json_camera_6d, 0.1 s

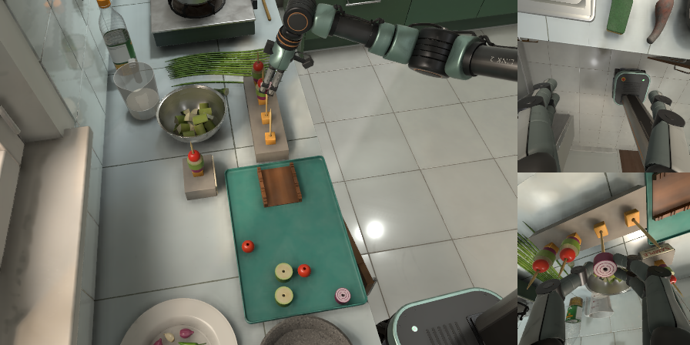R 25 -240 1159, -30 53 79, -17 79 -59, 25, tips 0 -21 145, 12 20 146, -12 22 146. L 384 518 524, 3 56 83, -23 -80 55, 126, tips 0 75 145, 12 -74 147, -12 -74 147. Base. Camera 1014, -3 -56 -82
{"right": {"position": [0.025, -0.240, 1.159], "rotation": [0.939, 0.312, 0.147, -0.169, 0.787, -0.593], "gripper": 0.025, "thumb": [0.000, -0.021, 0.145], "index": [0.012, 0.020, 0.146], "middle": [-0.012, 0.022, 0.146]}, "left": {"position": [0.384, 0.518, 0.524], "rotation": [-0.974, 0.202, -0.104, -0.225, -0.801, 0.555], "gripper": 0.126, "thumb": [0.000, 0.075, 0.145], "index": [0.012, -0.074, 0.147], "middle": [-0.012, -0.074, 0.147]}, "base": [0.000, 0.000, 0.000]}

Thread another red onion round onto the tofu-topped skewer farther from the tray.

{"right": {"position": [0.025, -0.224, 1.180], "rotation": [0.942, 0.307, 0.138, -0.169, 0.786, -0.594], "gripper": 0.010, "thumb": [0.000, 0.002, 0.135], "index": [0.012, 0.003, 0.140], "middle": [-0.012, 0.001, 0.139]}, "left": {"position": [0.384, 0.518, 0.524], "rotation": [-0.974, 0.203, -0.103, -0.225, -0.801, 0.555], "gripper": 0.126, "thumb": [0.000, 0.075, 0.145], "index": [0.012, -0.074, 0.147], "middle": [-0.012, -0.074, 0.147]}, "base": [0.000, 0.000, 0.000]}
